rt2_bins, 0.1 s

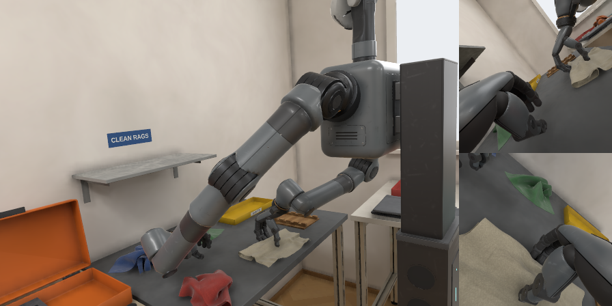R 390 64 23, -1 0 -100, 100 -5 -1, 51, tips 16 2 123, 26 69 125, 6 69 125, -14 66 121. L 489 287 46, 13 -54 -83, -19 81 -55, 24, tips 17 -26 123, 25 -67 124, 6 -67 125, -14 -67 121. Base. Camera -297 928 502, 69 -71 -13, -72 -69 -8

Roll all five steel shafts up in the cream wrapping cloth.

0 128 128 128 128 128 128 161 128 128 128 128 128 128 128 128 128 128 128 128 128 128 128 128 128 128 191 128 128 128 128 128 128 128 128 128 128 128 128 128 128 128
